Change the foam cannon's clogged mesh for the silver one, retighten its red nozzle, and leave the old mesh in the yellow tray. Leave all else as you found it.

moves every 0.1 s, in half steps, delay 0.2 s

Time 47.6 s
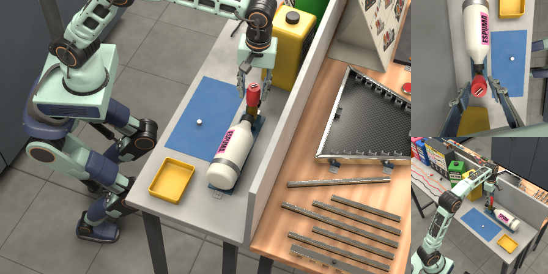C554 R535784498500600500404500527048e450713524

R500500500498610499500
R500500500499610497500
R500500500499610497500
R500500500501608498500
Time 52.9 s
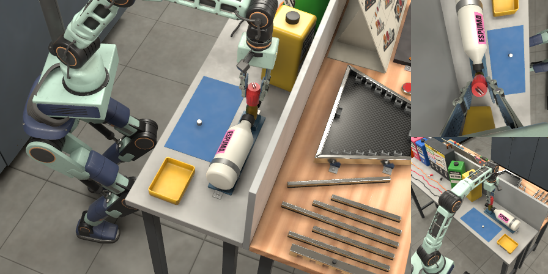C554 R535784499500600500401500516037e450713524

R500500500501390503500
R500500500500398504500
R500500500499436504500
hold
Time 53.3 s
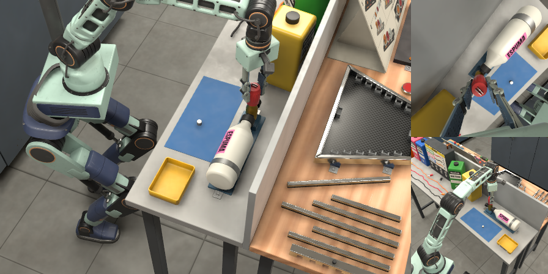C554 R535784499501600500421501438037e449714520

hold
R500500500497500501500
hold
R500500500497500501511
R500500500497506501500
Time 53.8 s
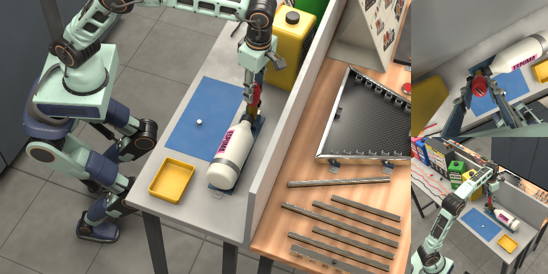C554 R535784499501600501442501419037e449714519

R500500500497518501500
R500500500498554499500
R500500500498590499500
R500500500500608500500
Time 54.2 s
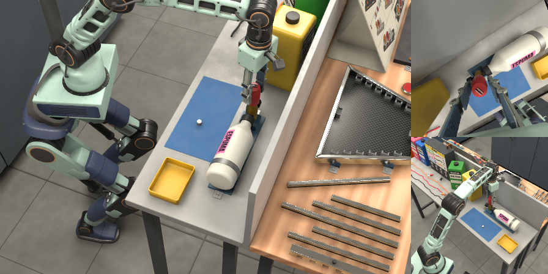C554 R535784499500600500433500426048e449714519

R500500500501608498500
R500500500499608497500
R500500500498608499500
R500500500498610499500
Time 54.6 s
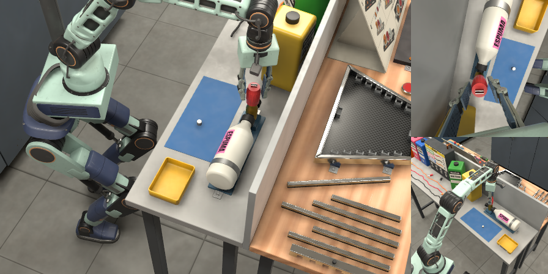C554 R535784498500600500401500487048e450714523

R500500500499612497500
R500500500499610497500
R500500500501608498500
R500500500501608498500
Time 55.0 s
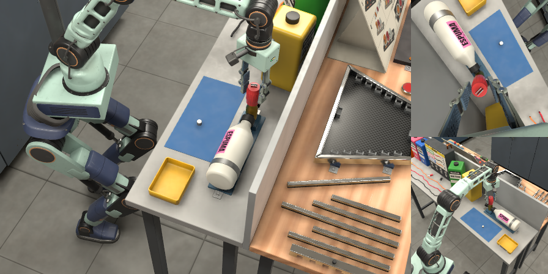C554 R535784498500600500431500573048e451713526

R498500499498610499500
R500500500498610499500
R500500500501610498500
R500500500501610498500
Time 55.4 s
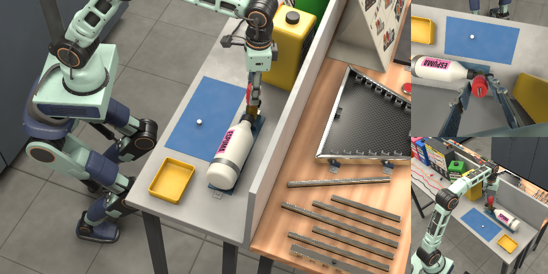C554 R535784498500600500496500600048e452713529

R500500500498608499500
R500500500498610499500
R500500500499610497500
R500502500499608497500
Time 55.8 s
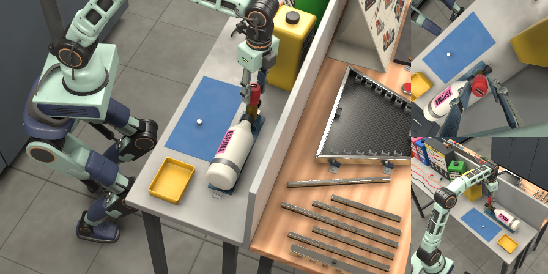C554 R535784498500600500579500561048e454713533

R499502502501608498500
R500500500501608498500
R500500500498608499500
R500500500498608499500
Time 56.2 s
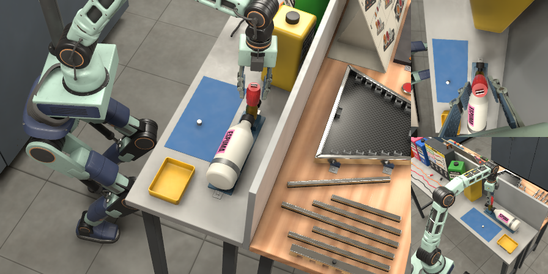C554 R535784498500600500598500483048e455714536

R500500500499608497500
R500498500499612497500
R500500500499610497500
R500500500499610497500
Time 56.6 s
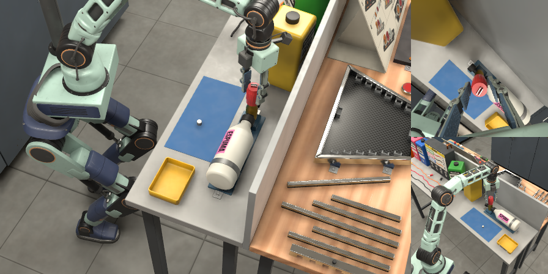C554 R535784498500600500553500415048e457714539

R500500500500602500500
R500500500500562500500
R500500500500522500500
hold
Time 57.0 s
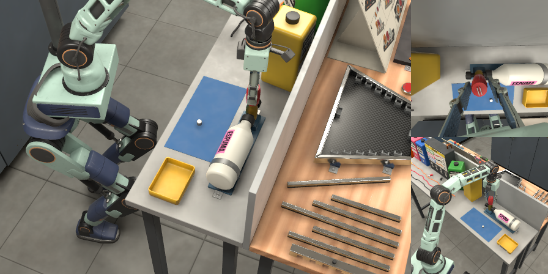C554 R535784498500600500480500402048e459716543

hold
R500502500500494500460
R500500500500482500460
R500500500500446500460
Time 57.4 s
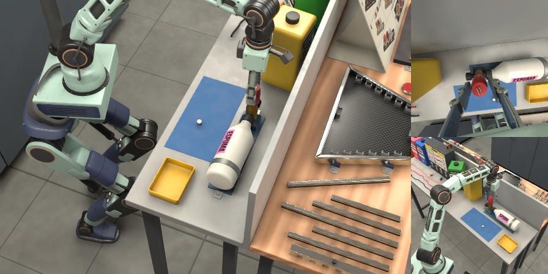C554 R535784498500600500477500403047e459716543

R501498498500408500490
R500498500501394503490
R500498500501392503490
R500498500501390503500
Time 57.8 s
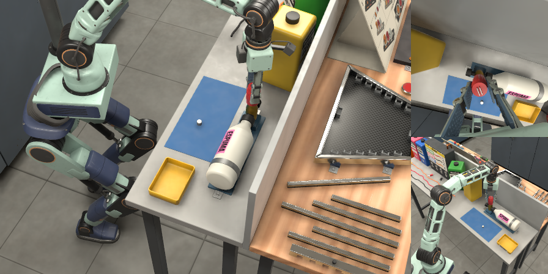C554 R535784498500600500525500403037e458715541

R500498500501390503500
R500500500501388503500
R500500500500390504500
R499500502500390504500
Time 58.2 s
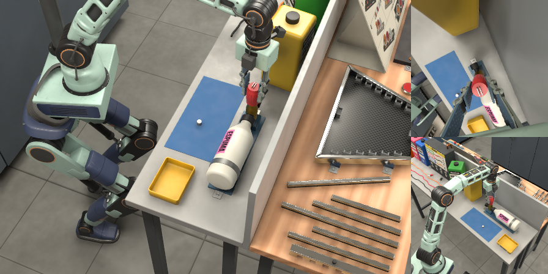C554 R535784498501600499584499445037e455714538

R499500502500390506500
R499500502500392506500
R499500502500390506500
R499500502499388508500
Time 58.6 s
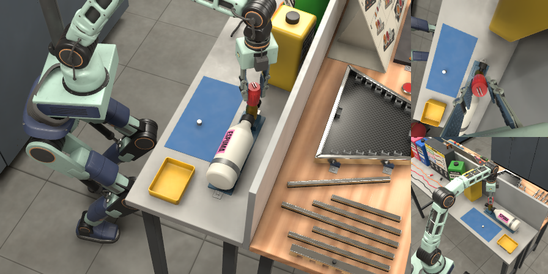C554 R535784498503600500594498535037e453713535

R497500501497392507500
R497500501496392505500
R497500501496392505500
R497500501496390505500
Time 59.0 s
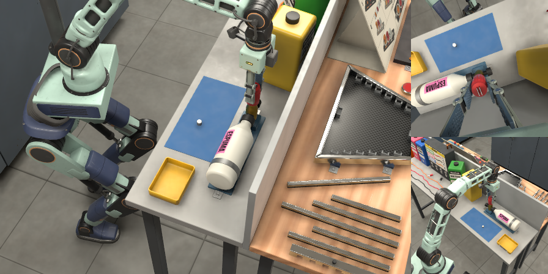C554 R535784498502600502536498593037e453713531

R498500499497388503500
R498500499497392503500
R498500499497392501500
R498500499497390501500
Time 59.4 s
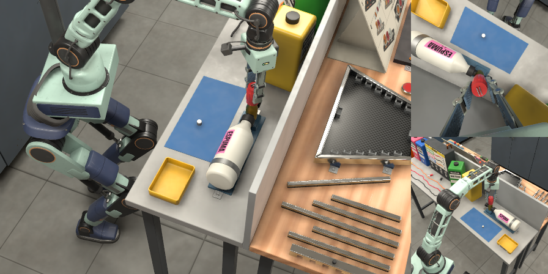C554 R535784499500600501455499589037e452713527

R498500499499390502500
R499500497499392502500
R499500497499390502500
R499500497499390502500
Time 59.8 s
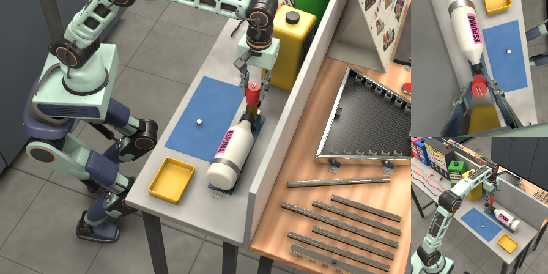C554 R535784499500600500404500527036e451714525

R499500497501390503500
R501500498500392504500
R501500498499398504500
R501500498499438502500
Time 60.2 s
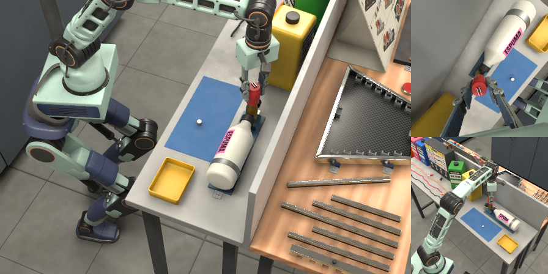C554 R535783499501600500411501455037e449713521

hold
R503500499497498501500
hold
R503500499497502501511
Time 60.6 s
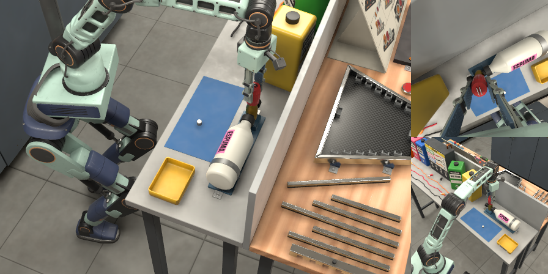C554 R535783499501600501442501418036e449714519

R503500499497506501500
R501500498499518502500
R500500500499550502500
R499500502498580499500
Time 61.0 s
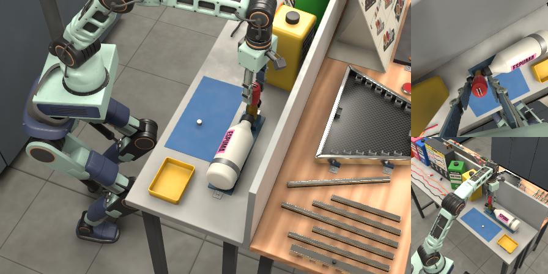C554 R535783498501600500439500420048e449714519

R499500502499594497500
R500500500499598497500
R501502498500598500500
R500500500500596500500
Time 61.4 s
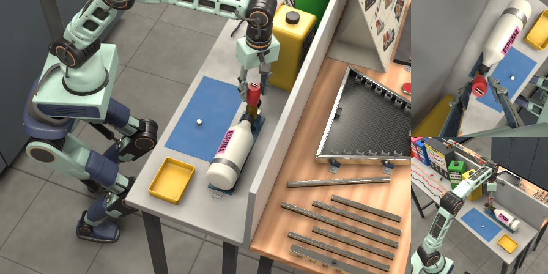C554 R535783499501600500405501469048e450714522

R500500500498596499500
R500500500499598497500
R500500500499596497500
R500500500500596500500
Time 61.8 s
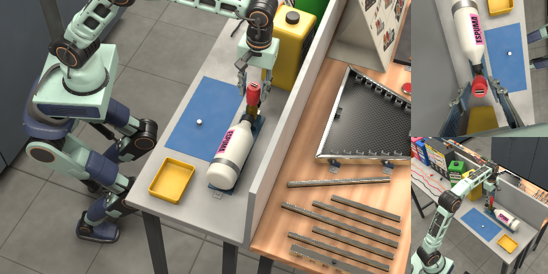C554 R535784499500600500409500541048e451713525

R500500500500598500500
R500500500499598497500
R500498500499596497500
R500500500501596498500
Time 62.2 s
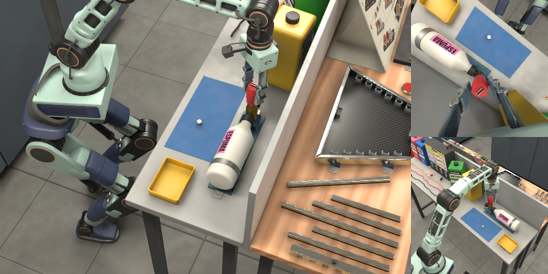C554 R535784498500600500461500592048e452713527

R500502500500598500500
R499500502500592500500
R500500500498556499500
hold
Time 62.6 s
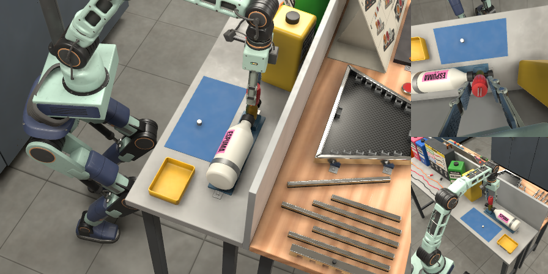C554 R535784498500600500533500594048e453713530

R500500500500502500500
hold
R500500500500498500460
R500500500500494500460
R500498500500482500460
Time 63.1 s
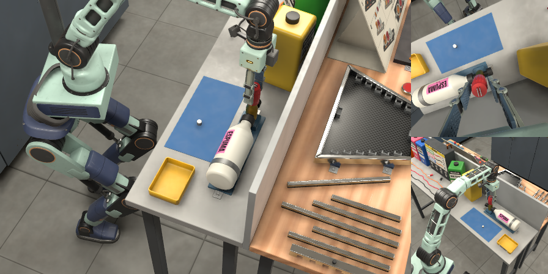C554 R535784498500600500548500588048e453713531

R498498499500446500462
R498498499502412501500
R498498499501396503500
R498496499501392503500
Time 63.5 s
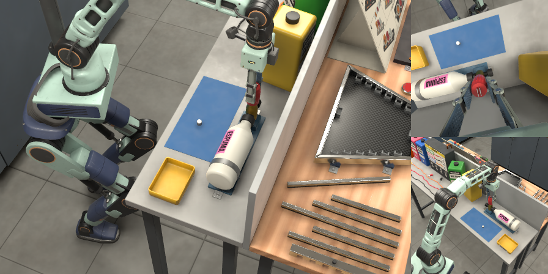C554 R535784499500600500529500596037e453713531

R498496499501394503500
R498496499501394503500
R498496499500394504500
R498496499500394504500
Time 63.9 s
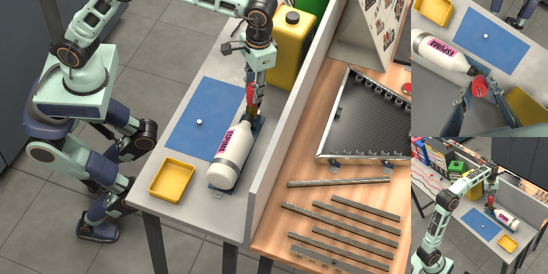C554 R535784499501600500451501587037e451713528

R498494499500396504500
R500494500502394505500
R500494500500394504500
R500502500500400504500
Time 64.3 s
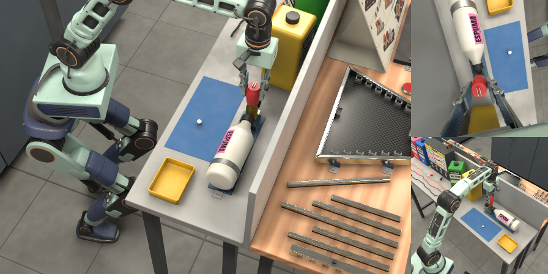C554 R535783499502600499403502525037e450713525

R498500499501438503500
R498500499500478500500
R498500499
hold
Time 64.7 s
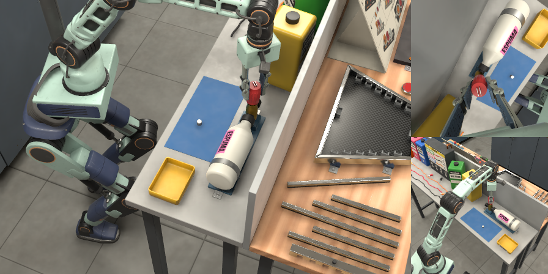C554 R535783499500600500409500460037e450714522

R498496499
R498484499
R497470501
R493462506500498500500
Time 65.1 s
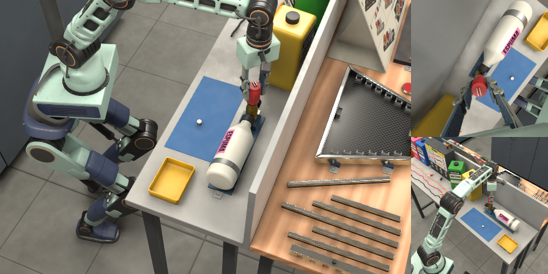C554 R535782499500600500409500458037e450714522

R486464514500494500500
R465494529502490501500
R446528543502486501500
R440554548500484500500
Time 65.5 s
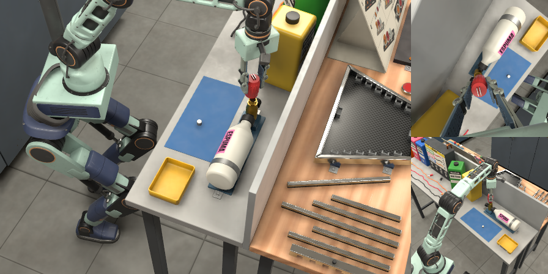C554 R533775500500600500410500456037e448712523

R446566545500482500500
R455576538502482501500
R463580528502484501500
R472582521502484501500
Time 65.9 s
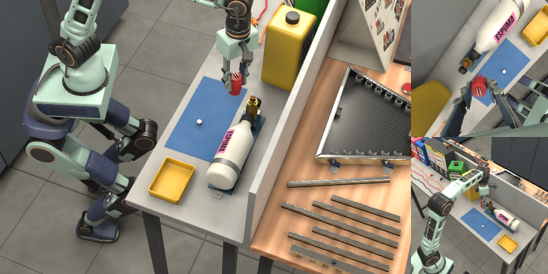C554 R521786510501600499416500446037e436705529

R481580516500484500500
R491562507500490500500
R497544503500496500500
R500528500
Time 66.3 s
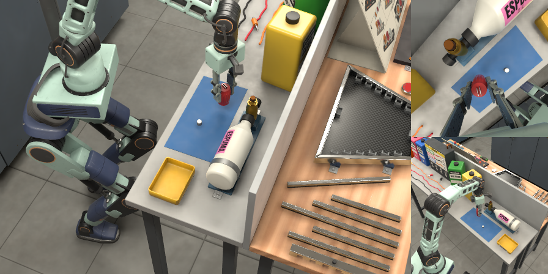C554 R515802514500600500422500437037e433704530

R500516500
R500508500
hold
hold
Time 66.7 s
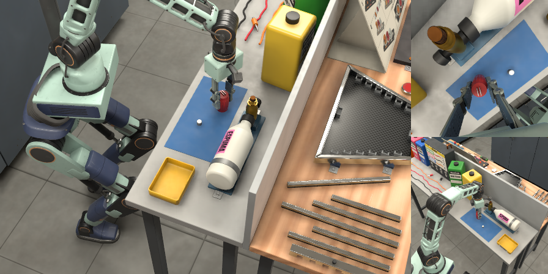C554 R514810515501600500424500435037e435704529

R500506500499500502515
R500500500
R502484501
R502462501
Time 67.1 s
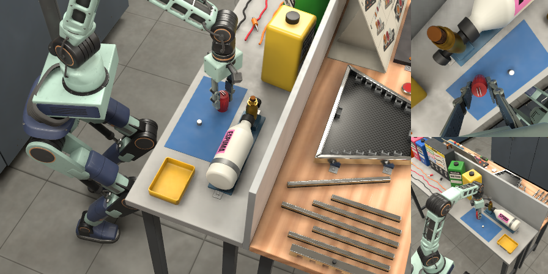C554 R514810515501600500424501435037e435704529

R500444500498498499500
R504434495495496496500
R514432486490492487500
R526440478484488481500
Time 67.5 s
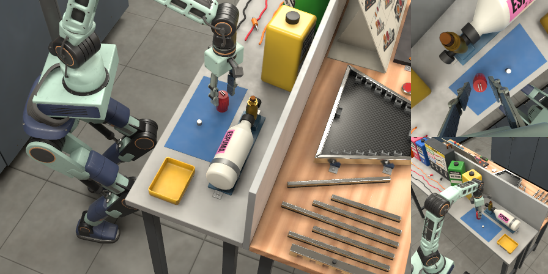C554 R514804515501600499425500434052e433703531

R535448471480488479500
R541454467478486479500
R544458464479486477500
R545460462481486477500
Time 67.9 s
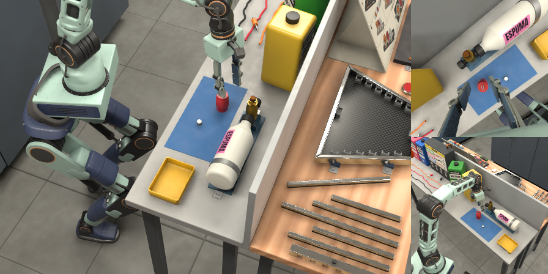C554 R518791511512599491430502429052e426701535

R547466463480486479500
R544474464480488479500
R531492476487492484500
R515508489492496493500
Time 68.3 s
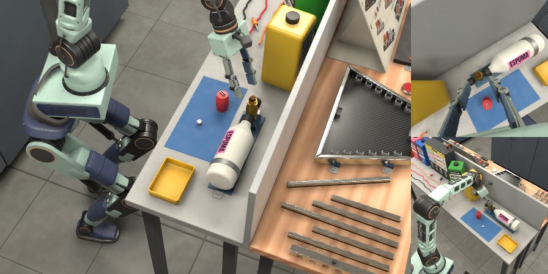C554 R528782503529593478438501422052e424700537

R506512496497498497500
hold
hold
R500500500
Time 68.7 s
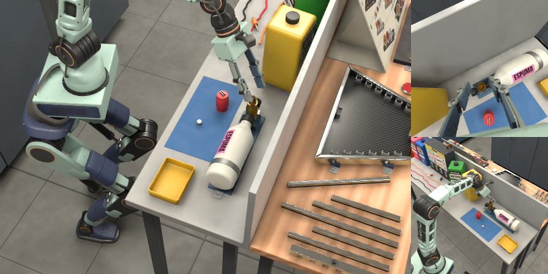C554 R534781499539588472442500418052e423700537

hold
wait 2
R500514500500500500473
R502524501
R501526503
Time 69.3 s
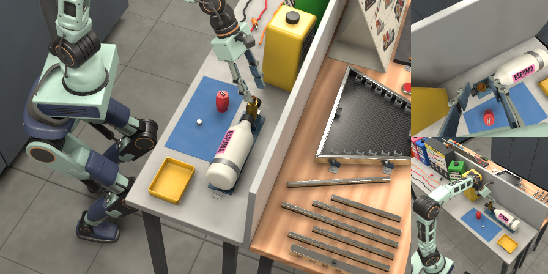C554 R534781499540588472442500418052e423700537

R499520502
R500512500
R501504498
R500500500
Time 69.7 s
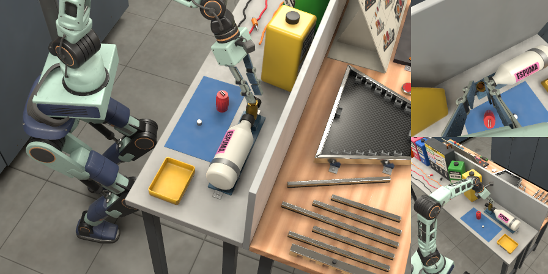C554 R534786499540588472442500418025e424700537

hold
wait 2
R500500500500500500475
hold
hold
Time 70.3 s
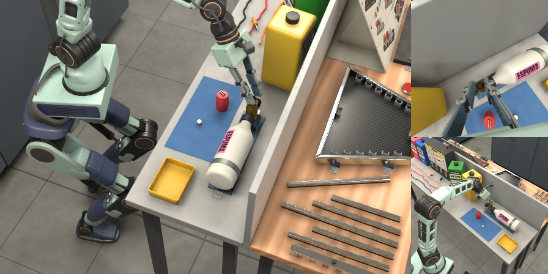C554 R534787499540588472442500418025e425700537

hold
hold
hold
hold
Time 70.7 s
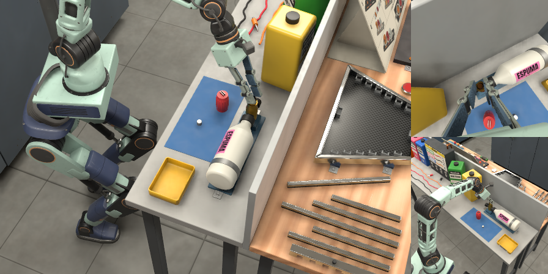C554 R534787499540588472442500418021e425700537

hold
R500498500500500500510
R500496500500500500506
hold
hold
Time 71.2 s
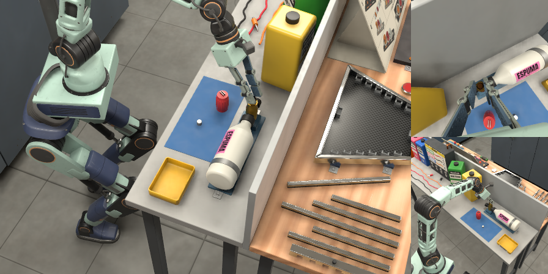C554 R534787499540588472442500418025e425700537

hold
hold
hold
R500500500500500500474
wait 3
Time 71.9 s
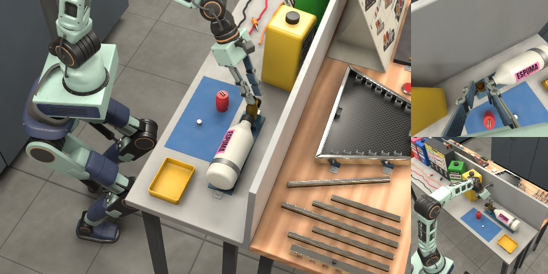C554 R534787499540588472442500418025e424700537

hold
hold
hold
hold
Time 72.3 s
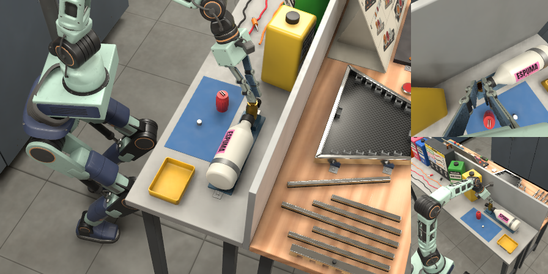C554 R534787499539588472442500419014e424700537

R500492500
R500486500
R500478500
R500470500
R499464502497500497500
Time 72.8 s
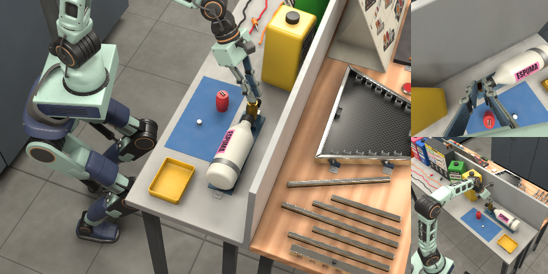C554 R534787499539588473442500418014e424700537

R499464502
hold
hold
hold
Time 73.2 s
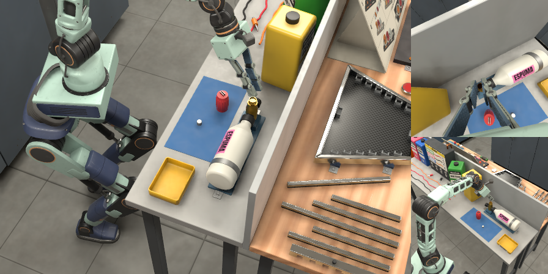C554 R534780499540587471442500418014e423700538

hold
hold
R500500500
R497492497
R490482492500504500500
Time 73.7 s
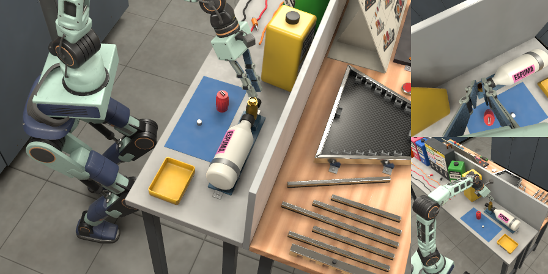C554 R534781499540587472442500418014e423700538

R473480476502508501500
R449490454502514501500
R432504439502518501500
R428514437501520503500
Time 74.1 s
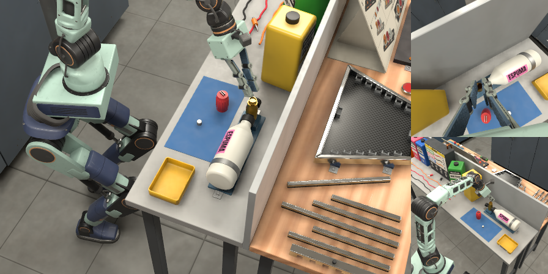C554 R530778495538588471439500421014e421699538

R426522437501520503500
R429526435501520503500
R428528437501520503500
R430530438501520503500
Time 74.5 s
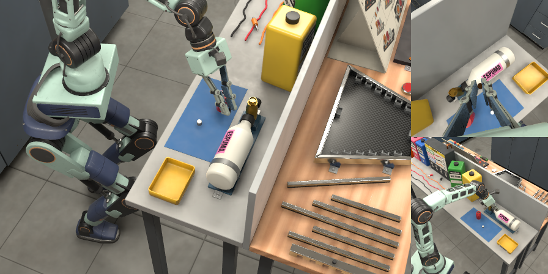C554 R515782481533588466428501431014e415698541

R430532438502520501500
R432536439502520501500
R432538439499520502500
R432540439499520502500
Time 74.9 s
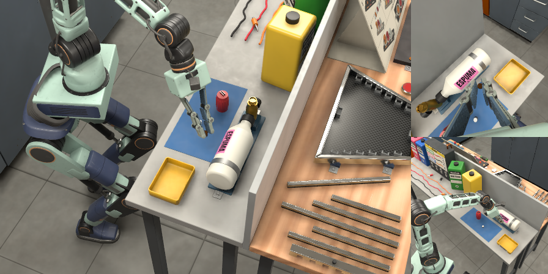C554 R501787469528589464419501441014e413698541

R436542445501518503500
R439548448501518503500
R454546458499516502500
R472536474500512500500
